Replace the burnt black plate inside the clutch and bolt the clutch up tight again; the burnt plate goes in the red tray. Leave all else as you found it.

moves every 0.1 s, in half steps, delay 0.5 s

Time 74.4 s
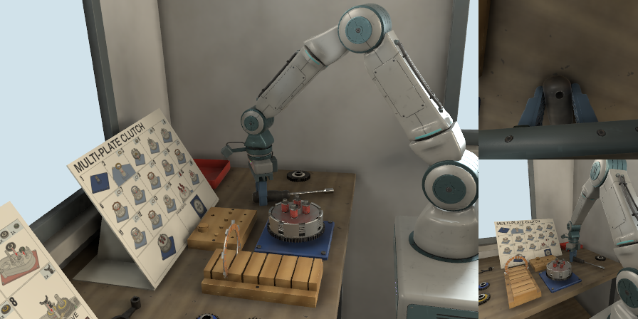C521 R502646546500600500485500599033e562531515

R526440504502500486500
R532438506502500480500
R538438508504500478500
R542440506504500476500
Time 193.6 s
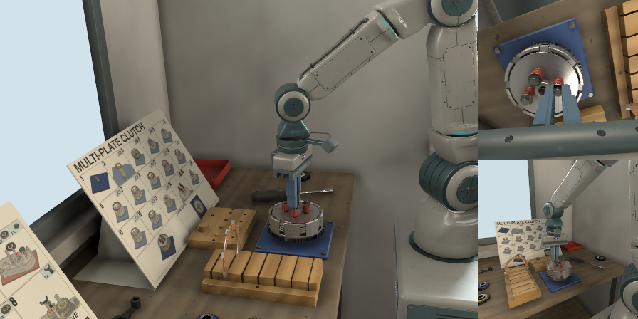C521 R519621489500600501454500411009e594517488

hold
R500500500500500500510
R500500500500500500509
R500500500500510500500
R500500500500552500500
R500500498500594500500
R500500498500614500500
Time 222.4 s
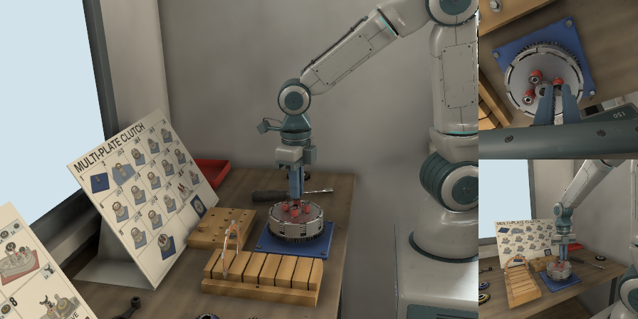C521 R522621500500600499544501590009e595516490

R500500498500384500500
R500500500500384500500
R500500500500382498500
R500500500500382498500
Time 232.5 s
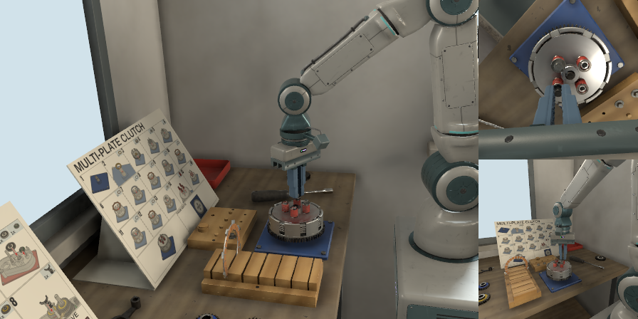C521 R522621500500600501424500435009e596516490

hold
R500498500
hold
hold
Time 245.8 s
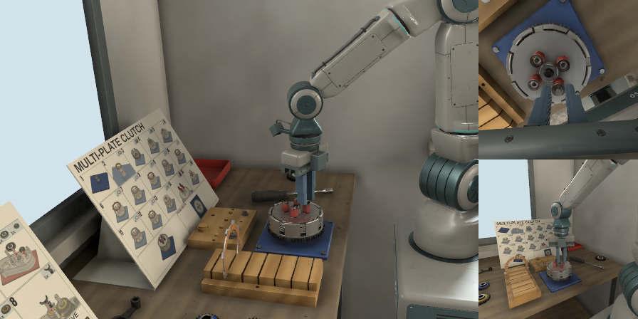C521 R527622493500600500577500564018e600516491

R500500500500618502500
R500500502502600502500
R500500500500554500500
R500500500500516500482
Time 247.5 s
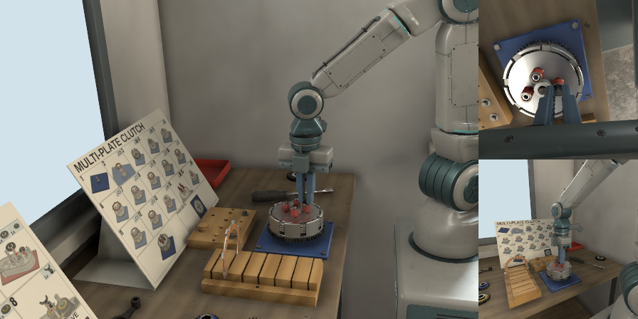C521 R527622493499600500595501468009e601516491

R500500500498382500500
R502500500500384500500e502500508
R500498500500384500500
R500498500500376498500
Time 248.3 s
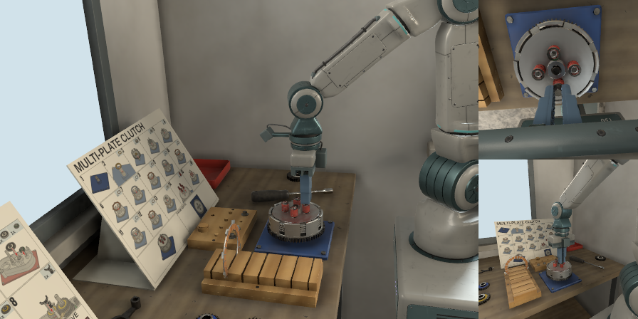C521 R527622493500600500518500598009e601516491

R500498500500384498500
R500498500500384498500
R502498500500382500500
R502498500500382500500
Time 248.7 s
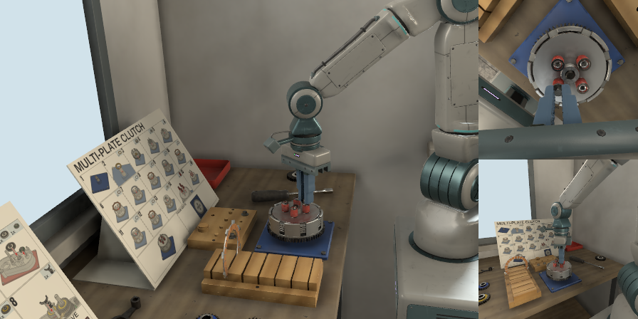C521 R527622493500600500434500575009e600516492

R502498500500384498500
R500498500500384498500
R502498500500400498500
R502498500500446500500e502500510
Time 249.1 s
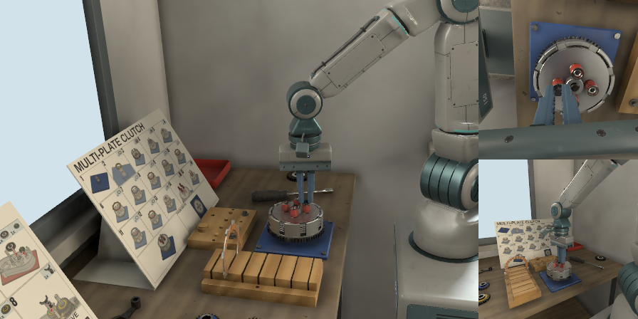C521 R526622493501600500400501498009e600516491

R502498500500484500500
hold
hold
R502498498500500500510
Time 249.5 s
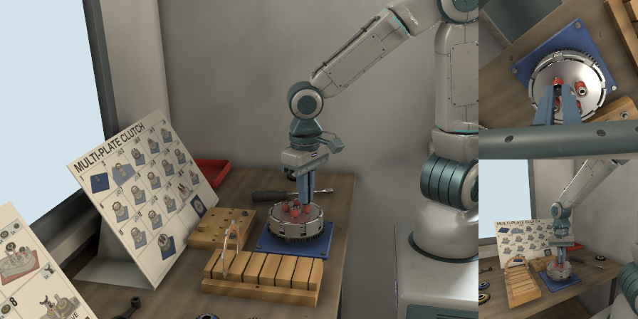C521 R526622493500600501437500422009e601516492

R502498500500500500509
hold
hold
R498500500500520500500
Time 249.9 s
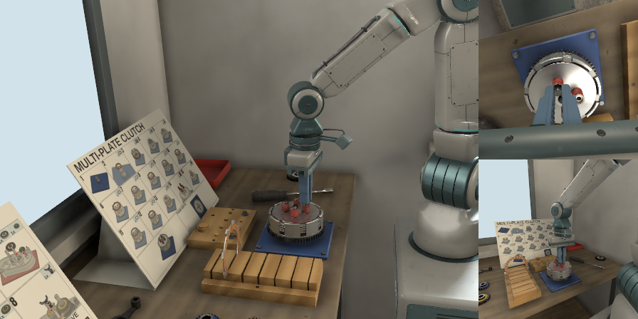C521 R526622493499600501458500409009e601516493

R500500500500564500500
R500500500500600500500
R500500500500614500500
R500500500500618500500
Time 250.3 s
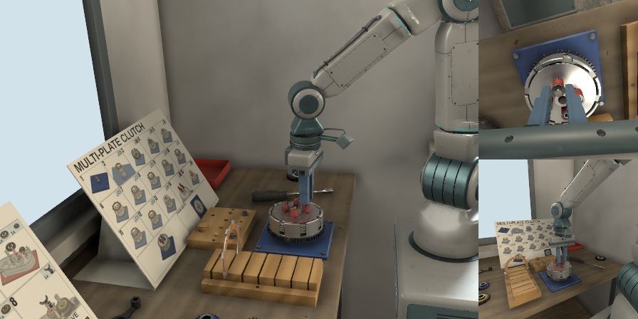C521 R527622493499600501458500409018e601516493

R500500500500618500500
R500500500500616500500
R500500500500616500500
R500500500502616502500
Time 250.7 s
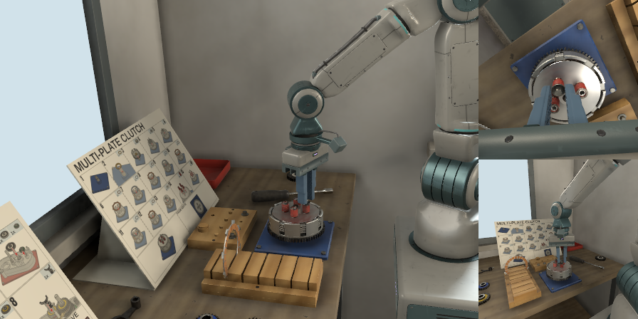C521 R527622493500600501425500434018e601516492

R502500500502618500500
R502500498500618500500
R500500500500616500500
R500500500500616502500
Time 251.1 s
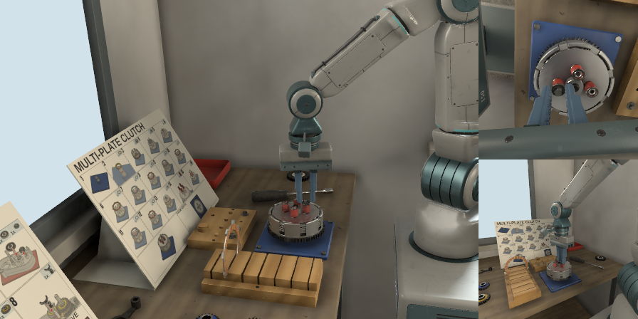C521 R527622493501600500401501515018e600516492

R500500500500618502500
R500500500500618500500
R500500500500616500500
R500500500500616500500
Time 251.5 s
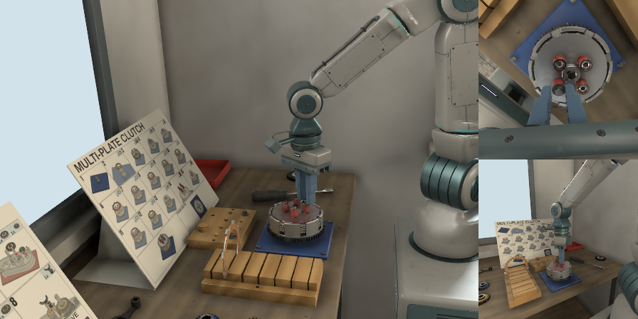C521 R527622493501600500448500586018e600516491

R500500500500618500500
R498500500500618500500
R500500500502616500500
R500498500502616502500
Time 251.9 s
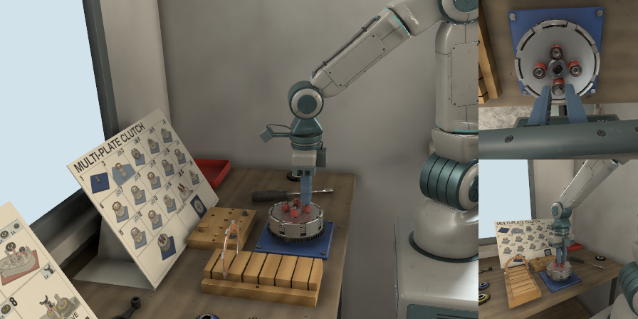C521 R527622493500600500532500595018e600516491

R500498500500616502500
R500500500500618502500
R500502500500618500500
R500500500500598500500
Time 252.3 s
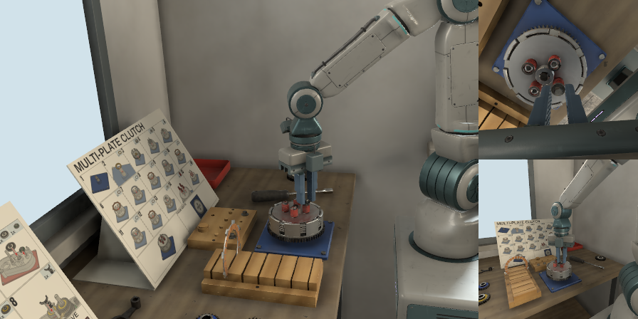C521 R527622493500600499593500536018e600516491

R500500500500554500500
R500500502500516500482
R500500500500502500500
hold
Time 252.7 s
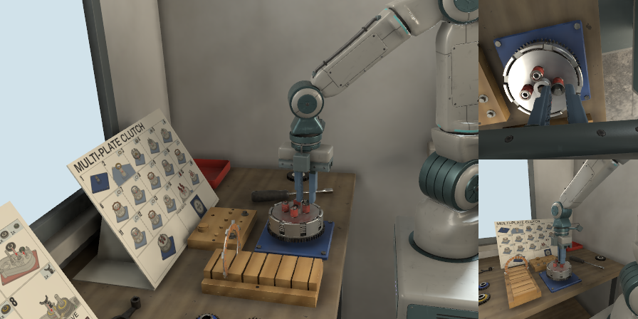C521 R527621493499600500588501452018e601516491

hold
R500500500500480500500
R500500500500436500500
R500498500500400500500
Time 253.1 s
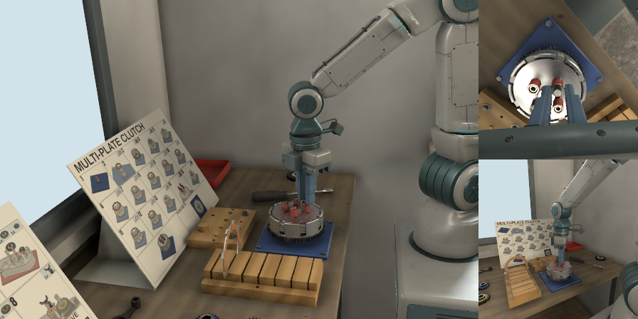C521 R527622493500600500557500418009e601516491

R500498500500386500500
R500500500500384500500
R500498500500384500500
R500498500498382498500
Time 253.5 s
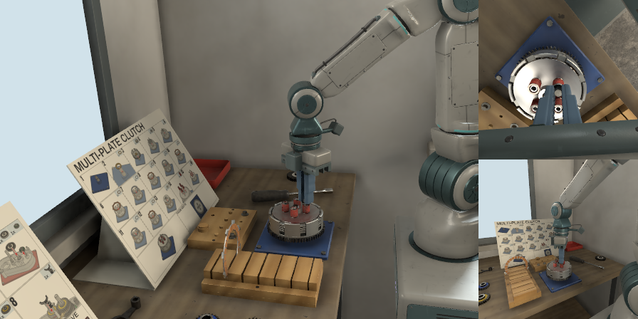C521 R527622493500600500562500421009e601516491

R500498500498382498500
R500498500500384500500
R502500500500384500500e502502508
R500500500500382500500
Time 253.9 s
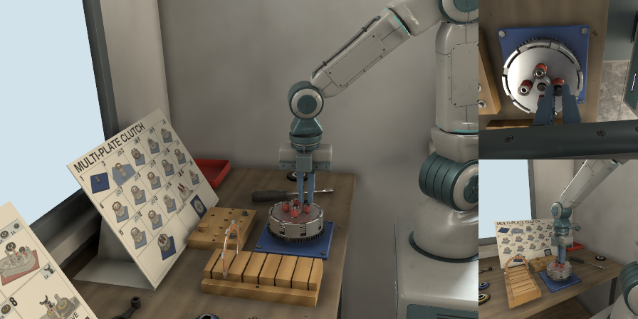C521 R527622493499600500600501500009e601516491

R500498500500378498500
R500498500500382498500
R502498500500384498500
R502500500500382500500
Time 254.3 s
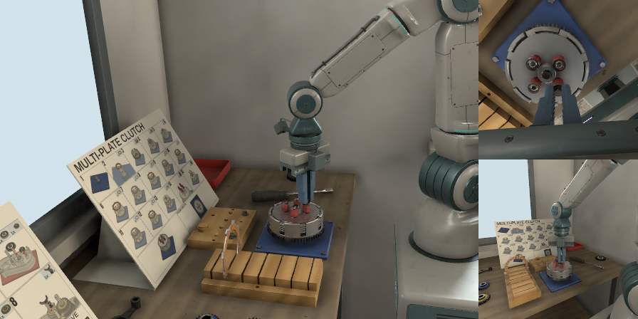C521 R527622493500600500572500569009e600516491

R502498500500382500500
R500498500500382498500
R500498500500382498500
R500498500500384498500
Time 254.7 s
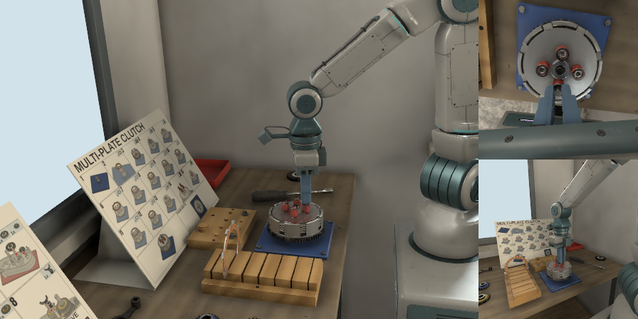C521 R526622493500600500494500600009e600516492

R502498500500384498500
R502498500500382500500
R500498500498382500500
R500498500500384498500
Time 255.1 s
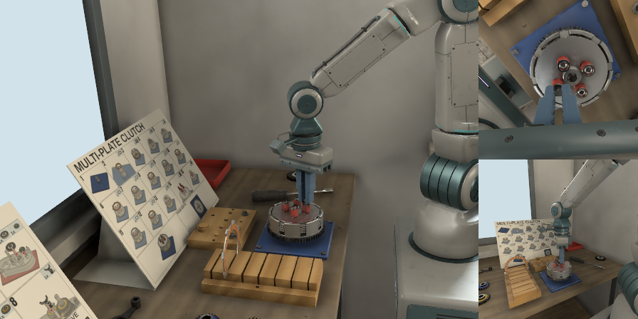C521 R527622493500600500419500559009e601516492

R500498498500384498500
R500498500500400500500e502500510
R502500500500446500500
R500500500500484500500
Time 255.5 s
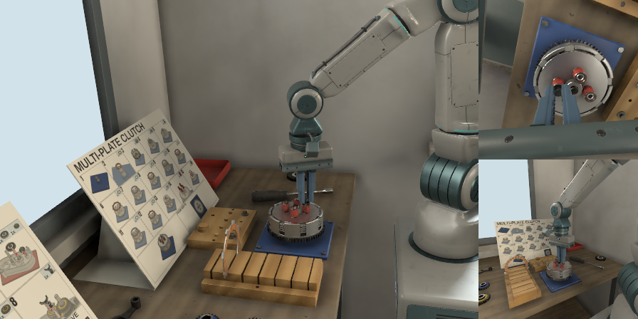C521 R527621493500600501403500476009e601516492

R500498500
hold
hold
hold
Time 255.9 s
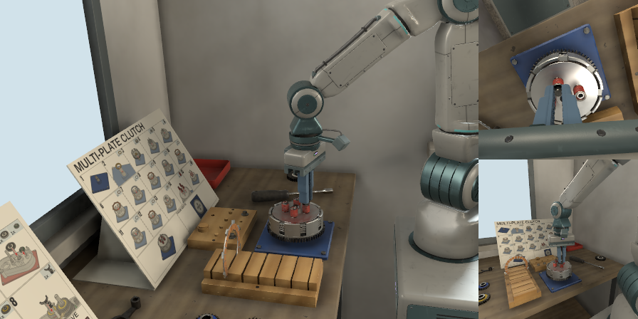C521 R527621493500600501451500413009e601516493

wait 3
R500498500500500500510
R500498500500500500509
hold
hold
R500500500500518500500
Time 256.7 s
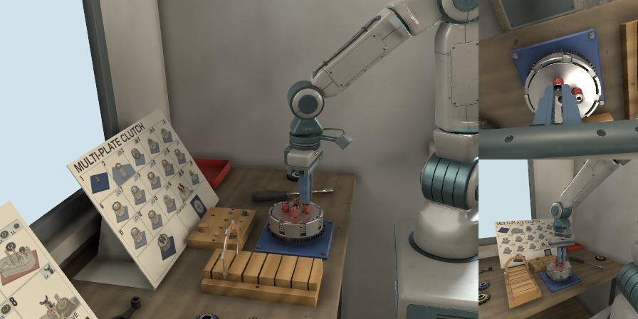C521 R527621493499600501458500409009e601516493

R500500500500562500500
R500500500500600500500
R502500500500614500500
R502500500500616500500
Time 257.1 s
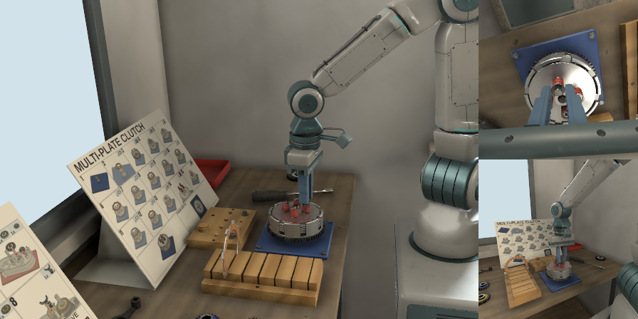C521 R527621493499600501458500409018e601516493

R500500500500618500500
R500500500500618500500
R500500500502616500500
R500500500502616500500
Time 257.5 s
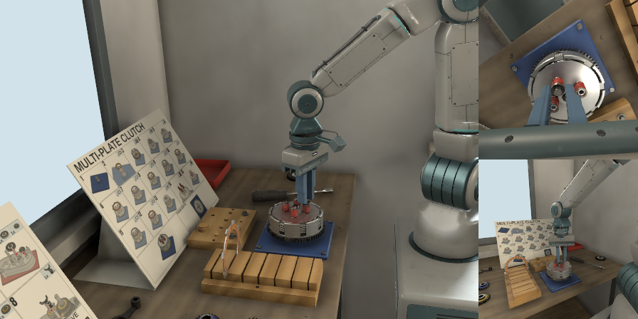C521 R526621493500600501425500434018e601516493

R500500500500616502500
R500500500500618502500
R502498500500618500500
R500500500500616500500
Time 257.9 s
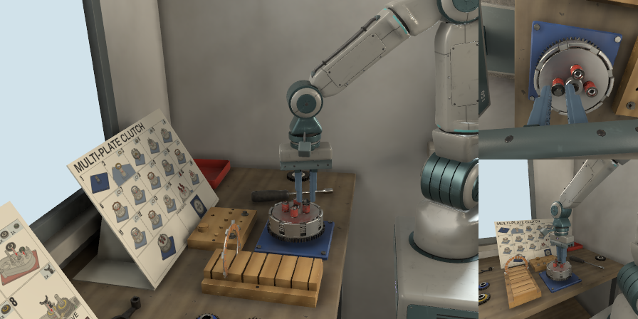C521 R527621493500600500401500515018e601516492

R500500500500616500500
R500500500500618500500
R500500500500618500500
R500500500500616500500
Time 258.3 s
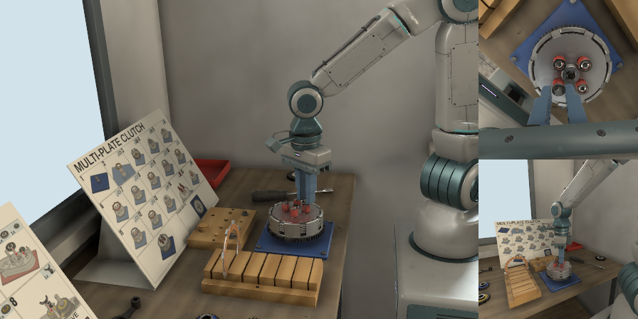C521 R527621493500600500448500585018e601516492

R500500500500616500500
R500500500502618502500
R500500500502618502500
R500498500500616500500
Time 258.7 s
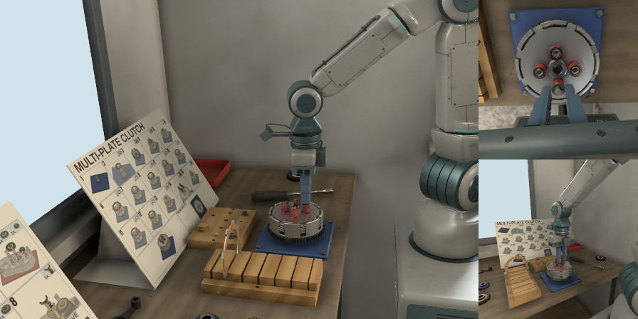C521 R527621493500600500532500595018e601516491

R500500500500616500500
R500500500500616500500
R500500500500618502500
R500500500500600502500
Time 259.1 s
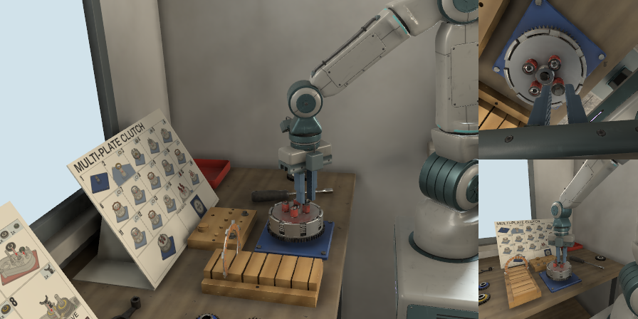C521 R527621493500600500593500536018e601516491

R500500500500554500500
R500500500500516500482
hold
hold
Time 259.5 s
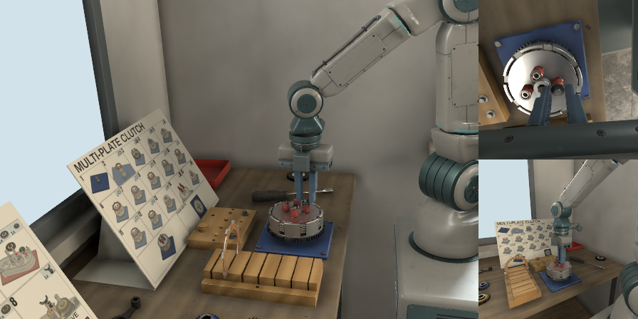C521 R527621493500600500588500452018e601516491

hold
R500500500500482500500
R500498500500436500500
R500498500500400500500
